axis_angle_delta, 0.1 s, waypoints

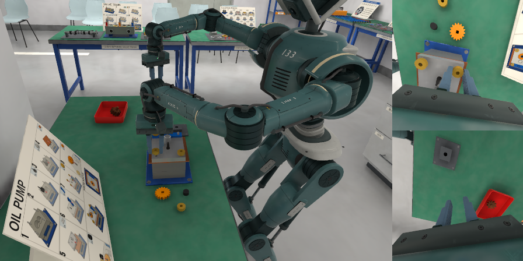R 515 -313 204, 0 0 -100, 88 47 0, 27. L 536 99 124, 1 0 -100, 100 -5 1, 24. Base. Camera 543 818 638, -16 -84 -52, -99 16 4

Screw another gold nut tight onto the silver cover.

right position: 0.0 0.0 0.0; rotation: 0.20 -0.95 -0.24 0.5; gripper: 2.8
left position: 0.0 0.0 0.3; rotation: -0.86 0.43 -0.28 0.9; gripper: 0.0
base: 0.0 0.0 0.0
